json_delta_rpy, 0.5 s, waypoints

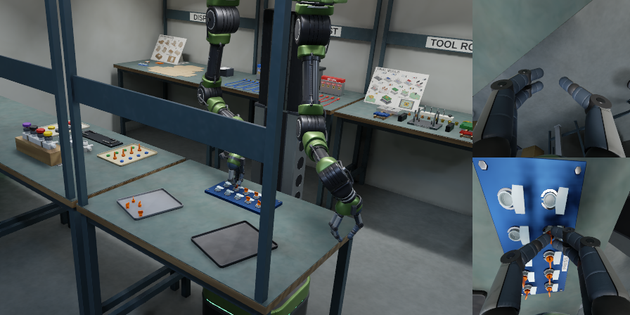R 216 -10 869, -11 0 -99, -99 -9 11, 0, tips 0 -9 145, 12 8 147, -12 7 147. L 379 580 912, 0 0 -100, -75 66 0, 24, tips 0 21 145, 12 -20 147, -12 -20 146. Base. Camera 1707 1076 1727, -75 -55 -37, -60 80 4

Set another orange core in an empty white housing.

{"right": {"position": {"x": 0.0, "y": 0.0, "z": -0.7}, "grip": 0.08, "thumb": {"thumb_x": 0.0, "thumb_y": -5.1, "thumb_z": -0.1}, "index": {"index_x": 0.0, "index_y": 4.6, "index_z": -0.2}, "middle": {"middle_x": 0.0, "middle_y": 5.9, "middle_z": 0.0}}, "left": {"position": {"x": 0.2, "y": 0.1, "z": -0.2}, "thumb": {"thumb_x": 0.0, "thumb_y": -0.7, "thumb_z": 0.0}, "index": {"index_x": 0.0, "index_y": -0.6, "index_z": 0.0}, "middle": {"middle_x": 0.0, "middle_y": 0.2, "middle_z": 0.1}}, "base": {"forward": 0.1, "left": 0.0, "turn_left": 0.0}}
